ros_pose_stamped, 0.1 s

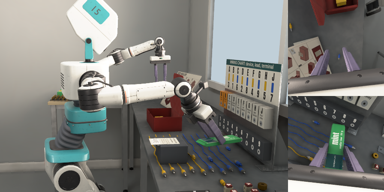R 436 -595 113, 63 3 -78, 7 -100 1, 51. L 585 256 233, 6 2 -100, -97 22 -5, 45. Base. Camera -187 -1462 444, 35 92 -16, 94 -35 1
right_pose: {position: {x: 0.4363, y: -0.5951, z: 0.1134}, orientation: {x: -0.942, y: -0.033, z: -0.334, w: 0.006}}
right_gripper: {position: 0.0514}
left_pose: {position: {x: 0.5848, y: 0.2560, z: 0.2332}, orientation: {x: -0.625, y: 0.780, z: -0.009, w: 0.030}}
left_gripper: {position: 0.0448}
base: {forward: 0.0000, left: 0.0000, turn_left: 0.000}

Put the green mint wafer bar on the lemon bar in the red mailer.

right_pose: {position: {x: 0.4344, y: -0.5342, z: 0.1155}, orientation: {x: -0.940, y: -0.102, z: -0.325, w: 0.032}}
right_gripper: {position: 0.0487}
left_pose: {position: {x: 0.5849, y: 0.2563, z: 0.2327}, orientation: {x: -0.626, y: 0.780, z: -0.009, w: 0.030}}
